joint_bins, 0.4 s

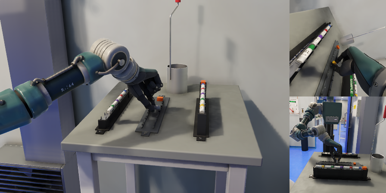R joints 41 26 -43 94 57 -57 -47, 609 6 911, 45 5 -89, 17 98 14, 0, tips 15 36 124, 16 59 125, 7 44 70, -9 40 62, -21 39 56. Torso joints 723. Base. Camera 626 -780 1214, -4 94 -33, 100 4 -3

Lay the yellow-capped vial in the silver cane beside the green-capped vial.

117 126 133 162 67 110 200 0 128 128 128 128 128 128 128 128 128 127 128 128 128 128 128 128 128 128 128
